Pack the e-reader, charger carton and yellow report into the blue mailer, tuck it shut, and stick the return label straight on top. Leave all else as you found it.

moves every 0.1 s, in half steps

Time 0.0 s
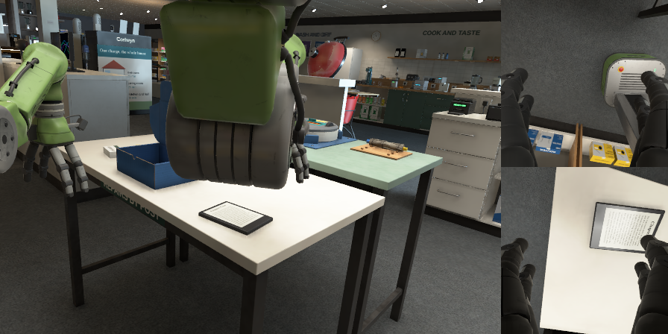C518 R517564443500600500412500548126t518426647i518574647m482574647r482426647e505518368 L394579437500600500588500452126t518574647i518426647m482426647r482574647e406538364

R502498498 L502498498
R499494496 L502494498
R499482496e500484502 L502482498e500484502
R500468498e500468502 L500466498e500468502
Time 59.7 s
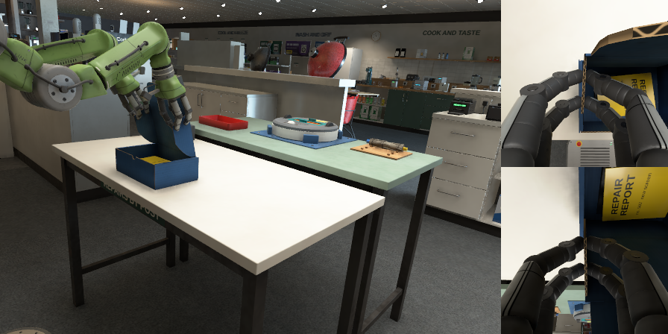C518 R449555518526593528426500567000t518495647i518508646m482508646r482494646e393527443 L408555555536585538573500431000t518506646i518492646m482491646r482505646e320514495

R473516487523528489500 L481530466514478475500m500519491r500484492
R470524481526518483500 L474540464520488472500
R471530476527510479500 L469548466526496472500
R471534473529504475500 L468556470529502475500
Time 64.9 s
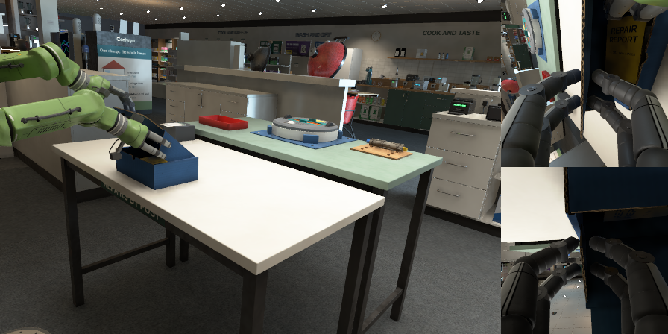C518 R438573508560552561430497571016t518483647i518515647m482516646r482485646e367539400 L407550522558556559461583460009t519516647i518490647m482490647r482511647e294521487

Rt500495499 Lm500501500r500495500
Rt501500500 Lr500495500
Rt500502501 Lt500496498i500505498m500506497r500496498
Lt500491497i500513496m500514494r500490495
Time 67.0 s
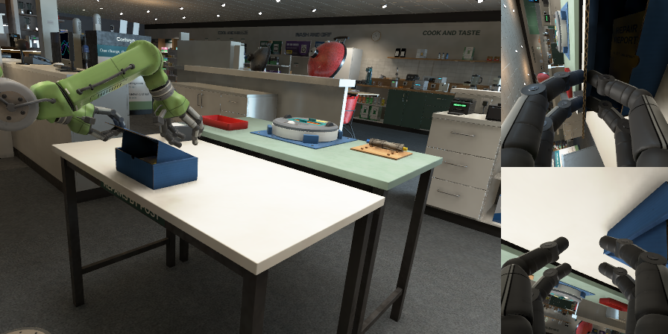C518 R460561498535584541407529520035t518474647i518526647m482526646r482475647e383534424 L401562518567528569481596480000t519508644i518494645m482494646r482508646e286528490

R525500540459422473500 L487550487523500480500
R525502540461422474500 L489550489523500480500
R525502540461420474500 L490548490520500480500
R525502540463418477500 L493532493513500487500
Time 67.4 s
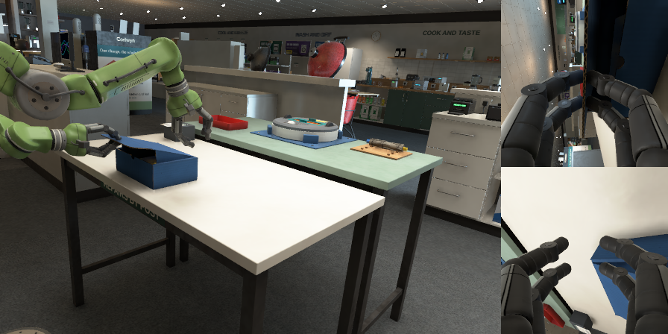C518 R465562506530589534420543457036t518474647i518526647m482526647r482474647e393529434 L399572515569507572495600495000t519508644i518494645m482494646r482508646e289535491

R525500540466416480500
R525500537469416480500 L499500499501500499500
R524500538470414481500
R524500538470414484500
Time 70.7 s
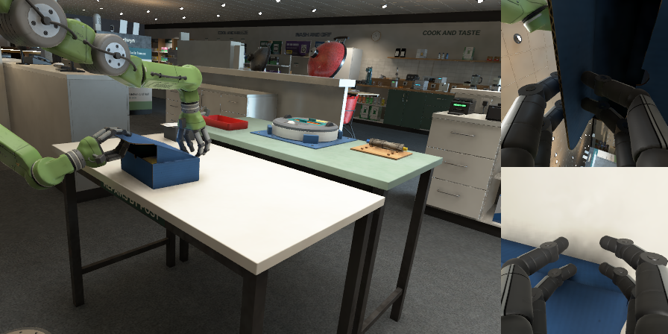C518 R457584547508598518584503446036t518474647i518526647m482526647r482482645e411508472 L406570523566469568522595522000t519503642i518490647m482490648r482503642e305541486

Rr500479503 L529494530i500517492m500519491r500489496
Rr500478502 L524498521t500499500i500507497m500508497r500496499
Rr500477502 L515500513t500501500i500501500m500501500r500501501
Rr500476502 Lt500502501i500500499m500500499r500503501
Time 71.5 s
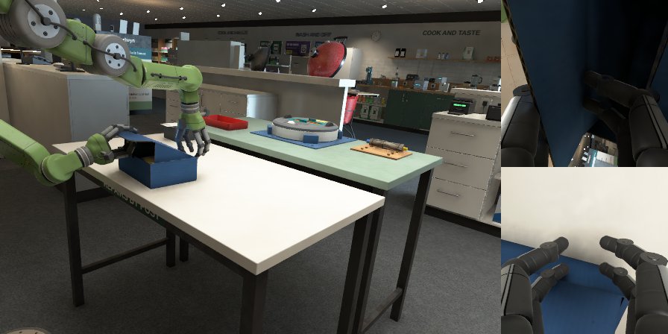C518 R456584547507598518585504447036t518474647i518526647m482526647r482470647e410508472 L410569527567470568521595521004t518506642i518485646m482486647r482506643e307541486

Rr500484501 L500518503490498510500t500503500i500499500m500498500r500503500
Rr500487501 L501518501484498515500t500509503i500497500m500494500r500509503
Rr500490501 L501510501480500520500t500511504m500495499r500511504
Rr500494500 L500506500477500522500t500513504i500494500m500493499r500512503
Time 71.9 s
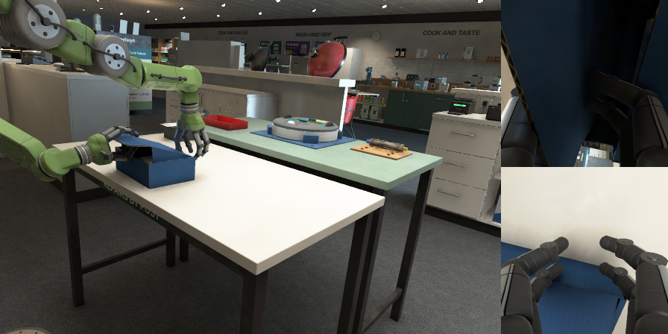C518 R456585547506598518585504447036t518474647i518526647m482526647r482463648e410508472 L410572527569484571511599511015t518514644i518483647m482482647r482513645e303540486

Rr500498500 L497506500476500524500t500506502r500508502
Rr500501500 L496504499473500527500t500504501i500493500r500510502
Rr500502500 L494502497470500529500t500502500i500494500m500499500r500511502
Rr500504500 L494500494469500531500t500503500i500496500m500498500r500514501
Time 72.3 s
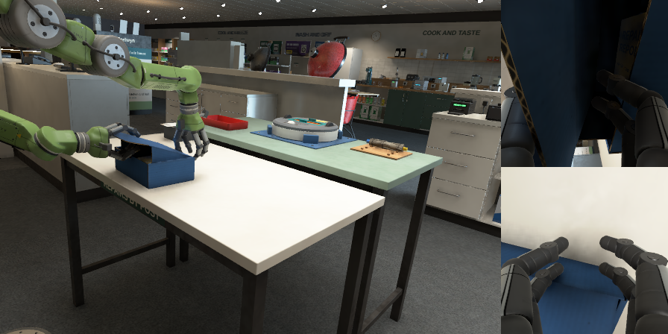C518 R455585547506598518585504447036t518474647i518526647m482526647r482464648e410509472 L410574527569512571491599492029t518521647i518476647m482477647r482518646e296535487

Rr500505500 L494498494469500531500i500499500m500499500r500512501
Rr500506500 L496498496469500531500t500504500i500499500m500497500r500514500
Rr500507499 L496496493470500529500r500505500
Rr500508499e499504499 L476492473480500520500r500498500e490462501
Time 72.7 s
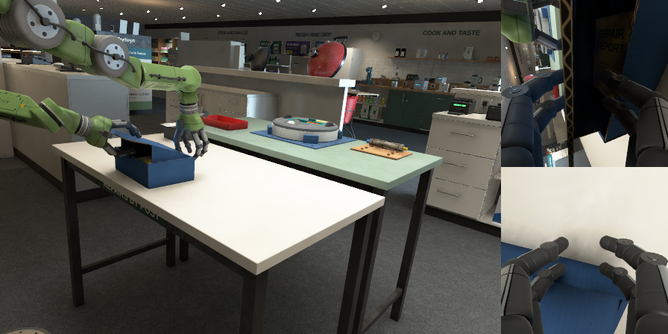C518 R455585547506598518585504447036t518474647i518526647m482526647r482468648e410509472 L409574526563542565470591470035t518525646i518474647m482474647r482532647e294528486

Rr500508499 L457482453491500508500r500495500
Rr500507499 L454468450493500507500r500495500
L461452460489500511500i500501500e470486510
L478430477480498520500e492492500
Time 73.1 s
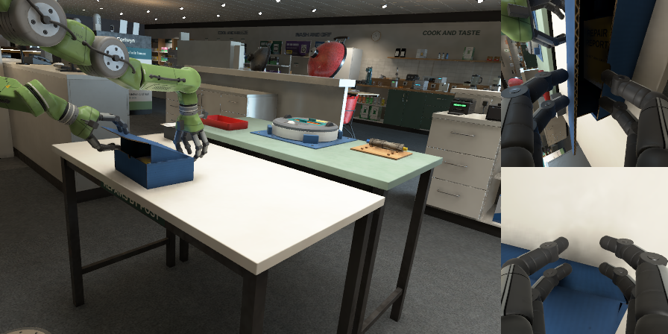C518 R455586546507598517585503447036t518474647i518526647m482526647r482476646e410509471 L400568517560552561463585463037t518526646i518473647m482473647r482527647e287522489

L493414493471498528500e521496490
Rr500500499 L518420513471500528500t500499500i500501500m500501500e557502484
Rr500499500e501496501 L538438533476500524500r500499500e584506485
L553454551480500520500t500497500i500506499m500505499r500494499
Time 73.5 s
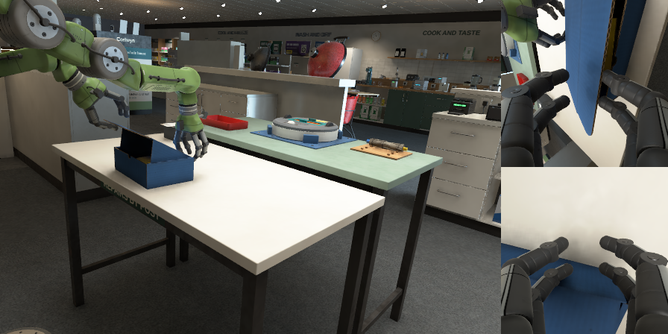C518 R455586546507598517585503447036t518474647i518526647m482526647r482477646e410510471 L402554519548573549449569448035t518526646i518474647m482474647r482526647e296523486

Rr500498501 L556464557484500515500t500499500i500501500m500501500r500499500
L536478540490500510500
L513490516
Rr500499500
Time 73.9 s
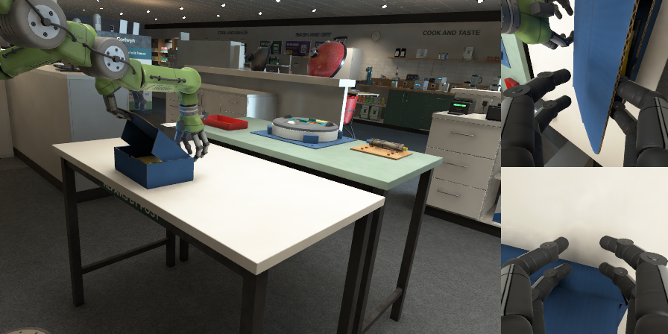C518 R455586546507598517585503447036t518474647i518526647m482526647r482475647e410510471 L410549528542580542444560443033t518525646i518476647m482475647r482524647e311520487

Rr500499500
Re504484504 L497498497501498499500m500501500e497490500
R496500496 L492502494509500492500e475498494
R494500494e500496500 L483506491517504483500t500499500i500501500r500499500e446514491
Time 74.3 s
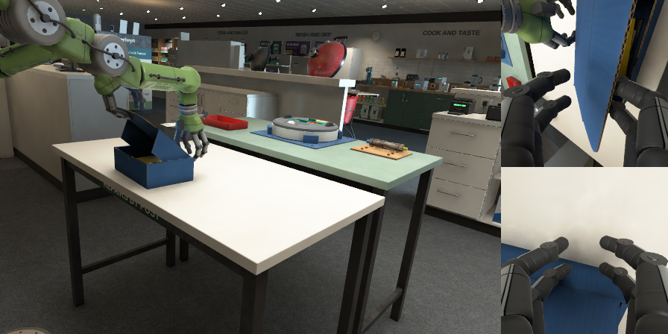C518 R455586546507598517585503447036t518474647i518526647m482526647r482475647e410508471 L410549527544578545445562444033t518525646i518476647m482476647r482525647e308519487

R492500491r500499500e496508493 L476508490523506478500t500497499i500506499m500505499r500495499e460514494
R490496493e497502497 L475504491523506475500t500493498i500511497m500510497r500489497e428518492
Rr500498500 L475506491523508475500t500499500i500502500m500501500r500498500
R496498496 L476506490523508478500i500497501m500497501r500503501
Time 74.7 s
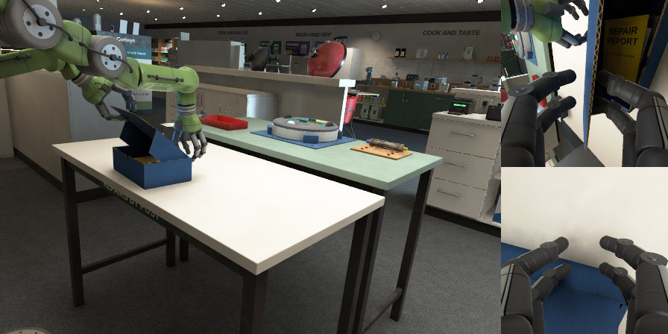C518 R454586545507598517585503447036t518474647i518526647m482526647r482475646e409509470 L405550526558562553455579458021t518520645i518483645m482482645r482518645e293523485

L485504493514504486500
hold
L500500500501500499500
Li500499500
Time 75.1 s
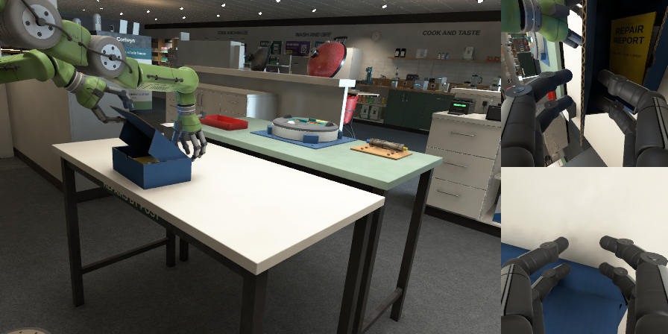C518 R454586545507598517585503447036t518474647i518526647m482526647r482474646e409509470 L404551525562555556459584464029t518523646i518478647m482477646r482523647e288524485

hold
hold
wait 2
R500500500 L501500499
hold
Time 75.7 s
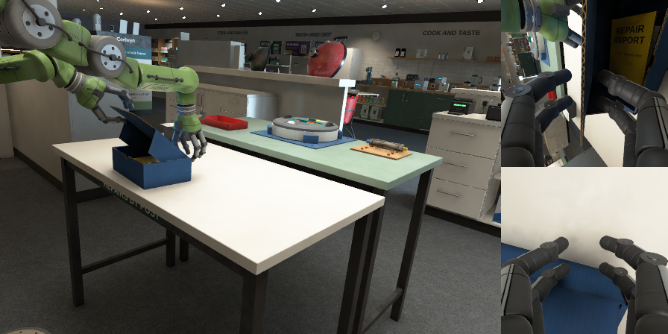C518 R454586545507598517585503447036t518474647i518526647m482526647r482473646e409509470 L404551525562554556459584464029t518523646i518477647m482477647r482523647e288524485

hold
Rr500501500
hold
L494498497i500502500m500501500r500498500
L487494496503502497500t500495499i500508498m500508498r500492498
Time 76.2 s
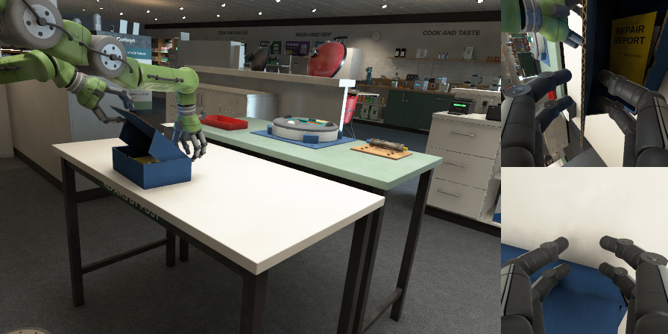C518 R454586545507598517585503447036t518474647i518526647m482526647r482474646e409509470 L404551525562555556459584464029t518523646i518477647m482477647r482523647e288524485

L487492496t500496500i500505500m500504500r500496500
L493494496t500496500i500505500m500504500r500496500
Lt500497501i500503501m500503501r500497501
L499498499t500496500i500504500m500504500r500496500
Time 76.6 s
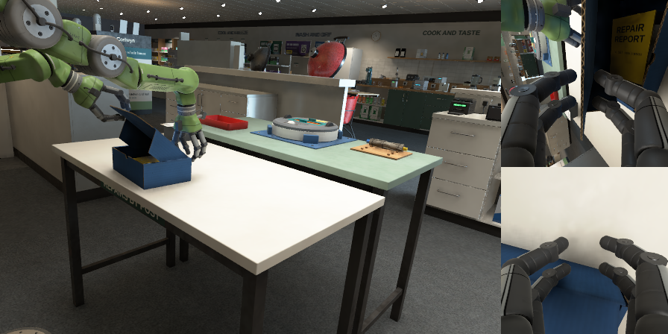C518 R454586545507598517585503447036t518474647i518526647m482526647r482474646e409509470 L402550525564553556460585465018t518518646i518483647m482483646r482517646e286524485

Lt500496500i500505500m500504500r500495500
Lt500495500i500505500m500505500r500495500
Lt500496500i500505500r500495500
Lt500496500i500505500m500504500r500495500
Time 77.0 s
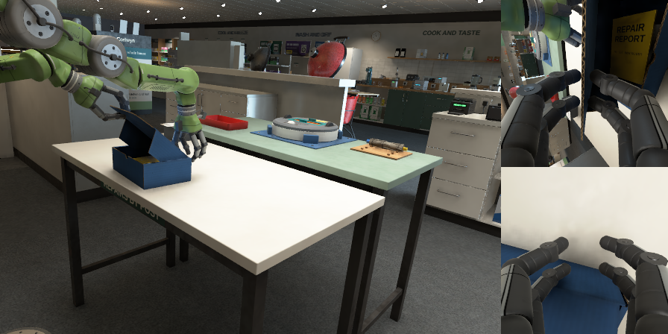C518 R454586545507598517585503447036t518474647i518526647m482526647r482474646e409509470 L402550525563553556460585465007t519512646i518489647m482488646r482512647e286524485

Lt500496500i500505500m500505500r500495500
Lt500496500i500505500m500505500r500495500
Lt500496500i500501500m500505500r500495500
Lt500495500m500501500r500500499
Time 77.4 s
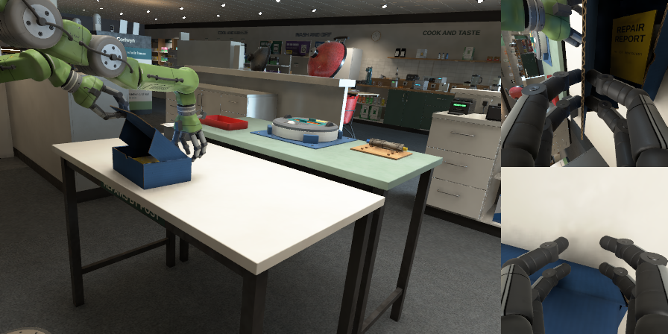C518 R454586545507598517585503447036t518474647i518526647m482526647r482474646e409509470 L402550525563553556460585465001t519508647i518491647m482491647r482508647e286524485

Lt500496498i500509496m500507497r500492496
Lt500492496i500517492m500514493r500485493
Lt500488493i500523488m500521489r500480490
Li500521489
L494508494504500496500m500519490
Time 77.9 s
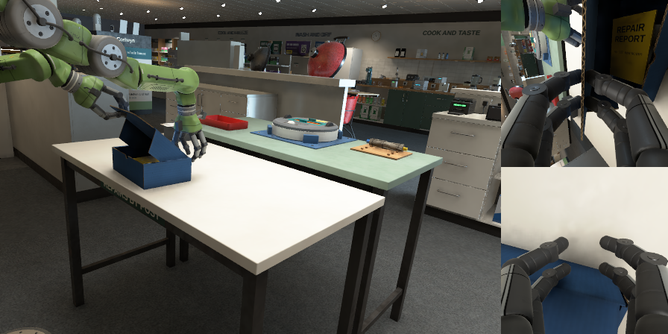C518 R454586545507598517585503447036t518474647i518526647m482526647r482474646e409509470 L402550525564553556460585465000t519507646i518493647m482493646r482507646e286524485

L486524489510500487500
L478540483514502483500
L475546483517502480500
L476546484519500479500
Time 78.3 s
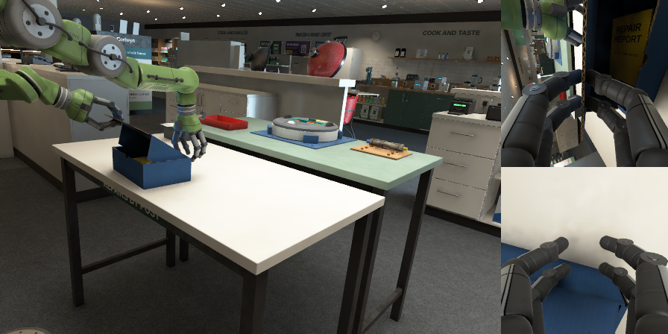C518 R454586545507598517585503447036t518474647i518526647m482526647r482474646e409509470 L398557522569538561471592475000t519507646i518493647m482493646r482506646e279526487

L479548484519500479500
L482548487520500478500
L485550487521500476500
L486552489521500476500
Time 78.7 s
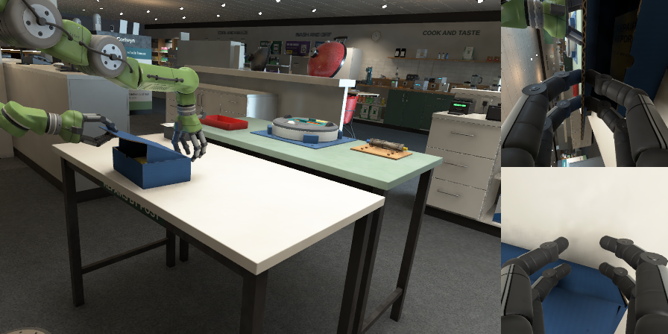C518 R454586545507598517585503447036t518474647i518526647m482526647r482474646e409509470 L395567520574517565487598489000t519507646i518493646m482493646r482506646e276531491

L489552489521500476500
L492546491521500476500
L497536494521502476500
L503528500520502478500
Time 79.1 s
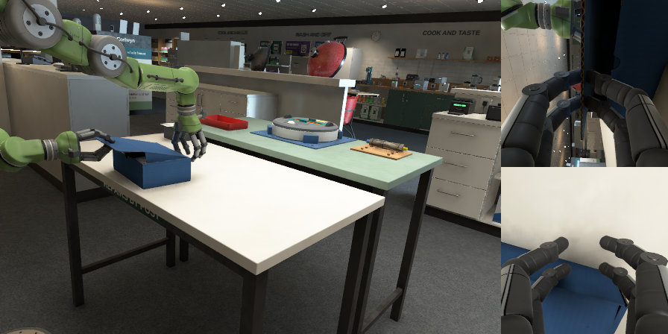C518 R454586545507598517585503447036t518474647i518526647m482526647r482474646e409509470 L393575519576494565504600504000t519506646i518493647m482493646r482506646e281537492

L507520504517500480500
L510512504513500485500
L508504503
Rr500497501
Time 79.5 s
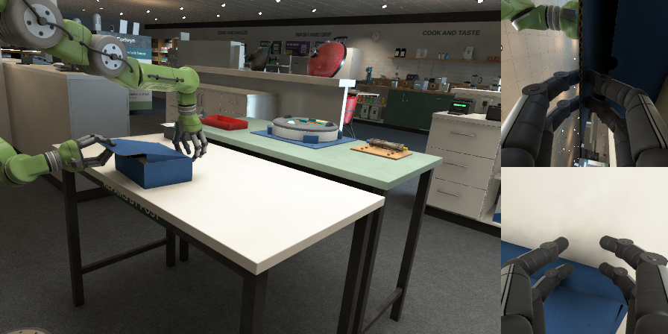C518 R454586546507598517585503447036t518474647i518526647m482526647r482477646e409509471 L394577519575483564513598512000t519506645i518493647m482493646r482506646e288540489

Rr500495501
hold
Rr500494501 L506496506t500484491i500528483m500526484r500475485
L510494510500502500500t500482489i500532480m500530480r500471482
Rr500493501 L515492513501504496500t500482489
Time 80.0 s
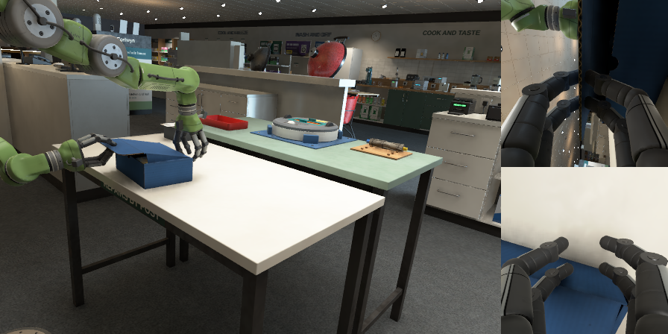C518 R455586546508598517585503447036t518474647i518526647m482526647r482478646e409509471 L395577520576482563513598512000t519505645i518493646m482493646r482506645e288540489

L520488514504502493500i500532480m500530481
Rr500490501 L525484517507500490500t500482490r500472483
Rr500488501 L528480520509500489500r500471482
Rr500485501 L530478519507498490500
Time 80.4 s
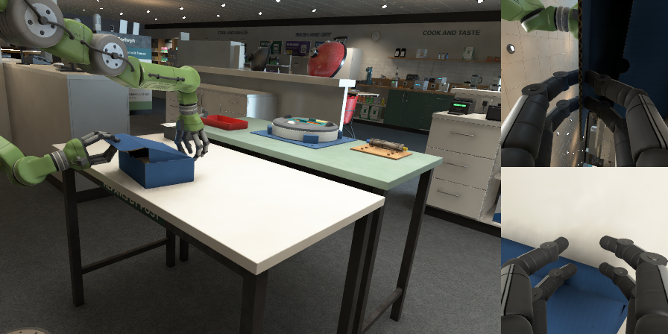C518 R456586546508598518584503446036t518474647i518526647m482526647r482482646e410508471 L397574522575474561520596517000t518505644i518493646m482493646r482505645e291541487

Rr500483501
Rr500481501 L514494509
Rr500481501 Lt500481489i500531481m500529483r500470481
Rr500482501
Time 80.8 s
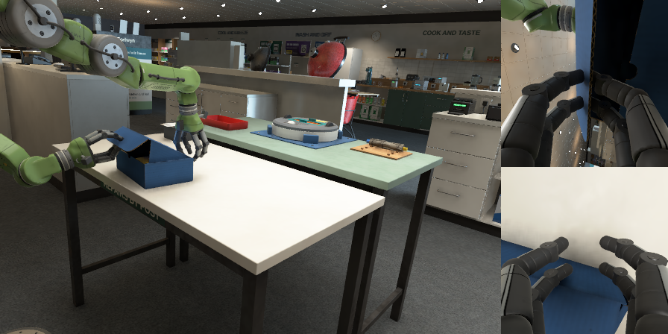C518 R455586545508598517584503446036t518474647i518526647m482526647r482476646e409508471 L399573523574472561522596518000t518506646i518494646m482494645r482506646e293541487

hold
Rr500485501
Lt500480488i500530482m500528484
L510494507500500500500
L520488517501500499500
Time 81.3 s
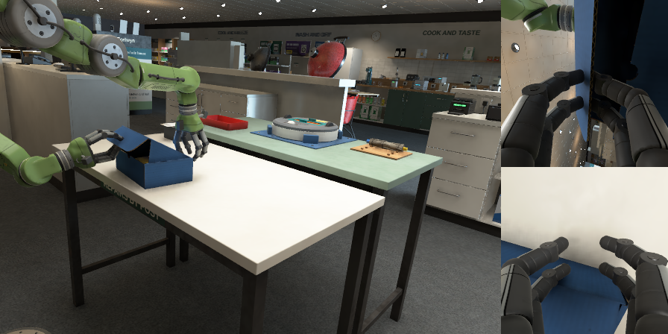C518 R455586545508598517584503447036t518474647i518526647m482526647r482474646e409508471 L399573524574471561522596519000t518507646i518494646m482494645r482506646e294541487

Rr500486502 L529484524503500497500
L532486527
L534490529499500501500t500479487m500527484r500468479
Rr500489501 L534496529
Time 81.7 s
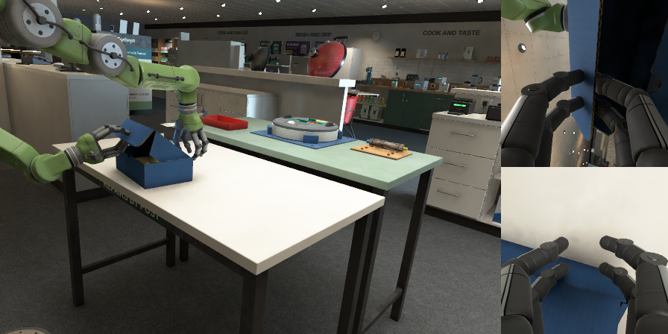C518 R455585546508598518584503447036t518474647i518526647m482526647r482471647e409508471 L404569528573467560526594522000t518508646i518493646m482493645r482507647e298542486

L529502524t500487494i500518492m500517493r500481490
Rr500491501 L520508517t500499499i500503499m500503499r500498499
Lt500501500i500501500m500501500r500501500
Rr500491501 Lt500501499i500501500m500501500r500502500
